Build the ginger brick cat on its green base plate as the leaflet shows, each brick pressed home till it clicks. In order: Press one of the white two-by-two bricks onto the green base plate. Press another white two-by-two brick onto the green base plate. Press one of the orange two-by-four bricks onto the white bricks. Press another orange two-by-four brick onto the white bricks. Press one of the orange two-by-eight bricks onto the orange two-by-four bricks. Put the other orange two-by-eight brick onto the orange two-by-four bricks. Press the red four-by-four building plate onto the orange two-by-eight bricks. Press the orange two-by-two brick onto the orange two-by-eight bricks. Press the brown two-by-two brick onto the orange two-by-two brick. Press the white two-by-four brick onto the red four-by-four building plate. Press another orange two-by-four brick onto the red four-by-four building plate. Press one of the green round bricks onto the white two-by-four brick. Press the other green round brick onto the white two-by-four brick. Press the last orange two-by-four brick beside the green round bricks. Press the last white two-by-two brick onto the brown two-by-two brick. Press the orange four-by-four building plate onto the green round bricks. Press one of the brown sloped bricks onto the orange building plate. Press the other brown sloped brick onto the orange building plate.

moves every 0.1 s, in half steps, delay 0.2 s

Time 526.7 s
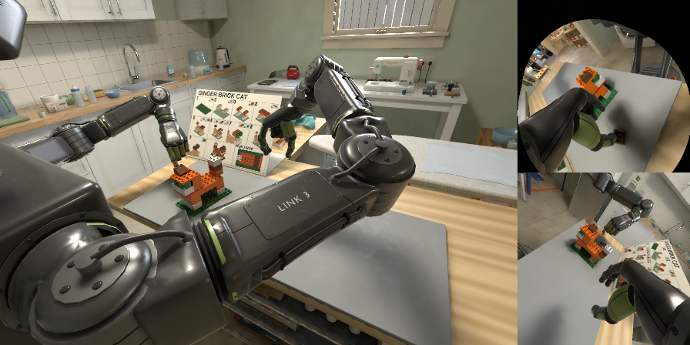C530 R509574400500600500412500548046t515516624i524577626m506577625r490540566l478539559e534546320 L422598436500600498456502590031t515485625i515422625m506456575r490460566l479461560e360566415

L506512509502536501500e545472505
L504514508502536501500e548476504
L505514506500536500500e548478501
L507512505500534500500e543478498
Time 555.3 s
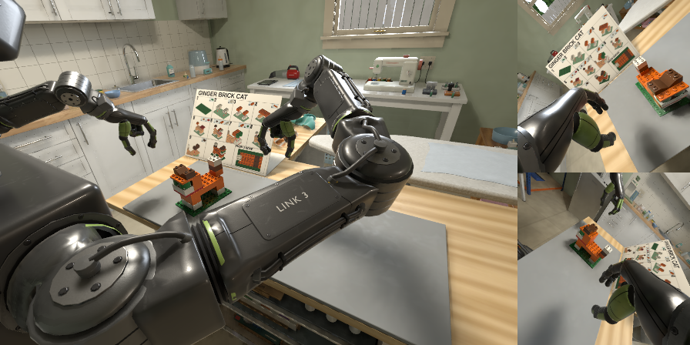C530 R508574400500600500412500548046t515516624i524577626m506577625r490540566l478539559e534546320 L404575422502600501439502421045t515483624i523423625m507423625r490460565l479460559e316547394

L476496510
L488498504
hold
hold
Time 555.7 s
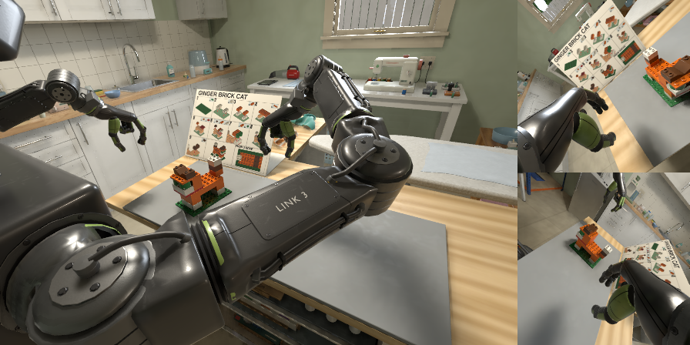C530 R508574400500600500412500548046t515516624i524577626m506577625r490540566l478539559e534546320 L396574427501600501438501421045t515483624i523423625m507423625r490460566l478461560e310549388

hold
hold
L502496497
L505496496
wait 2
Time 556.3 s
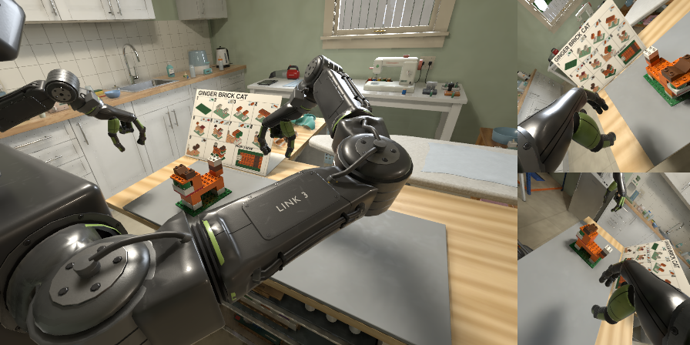C530 R508574400500600500412500548046t515516624i524577626m506577625r490540566l478539559e534546320 L396574427501600501439501421045t515483624i523423625m507423625r490460566l478461560e310549387

hold
hold
hold
hold
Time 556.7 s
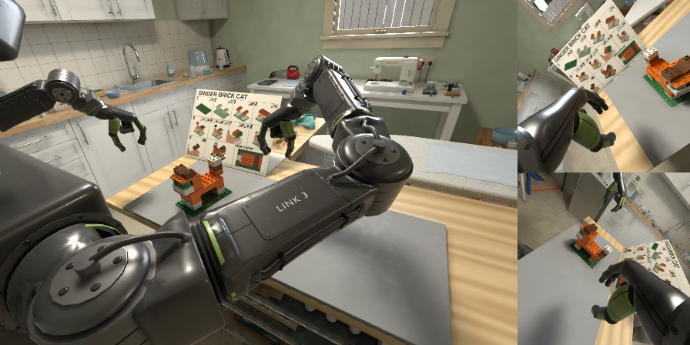C530 R508574400500600500412500548046t515516624i524577626m506577625r490540566l478539559e534546320 L396574427501600501439501421045t515483624i523423625m507423625r490460566l478461560e310549388

hold
hold
hold
hold
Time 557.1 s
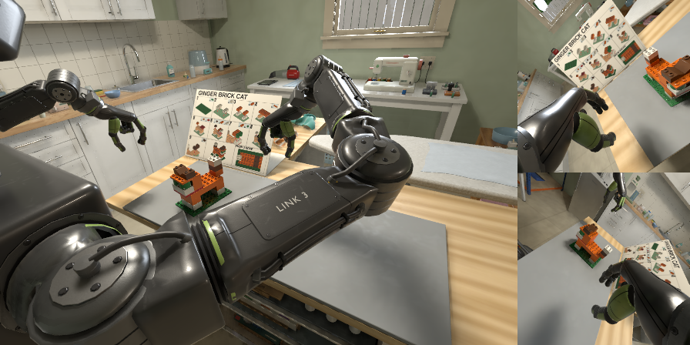C530 R508574400500600500412500548046t515516624i524577626m506577625r490540566l478539559e534546320 L396574427501600501439501421045t515483624i523423625m507423625r490460566l478461560e310549388

done
